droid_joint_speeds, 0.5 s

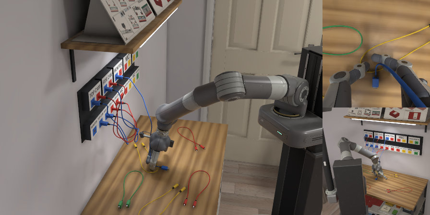R joints -17 72 -54 102 -80 -49 -125, 603 -251 810, 18 -14 -97, -55 -83 2, 35, tips 0 -30 176, 30 -4 167, 0 28 178, -30 124 157. Torso joints 827. Base. Camera 1164 1232 1852, -34 -84 -42, -93 37 1

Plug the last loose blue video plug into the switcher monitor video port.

[0.00, -0.05, 0.02, 0.05, -0.13, -0.14, 0.17, 0.77, 0.000, 0.000, 0.000, 0.000, 0.000, 0.000, 0.000, 0.000, 0.000, 0.000, 0.000, 0.000, 0.000, 0.000, 0.000, 0.000]
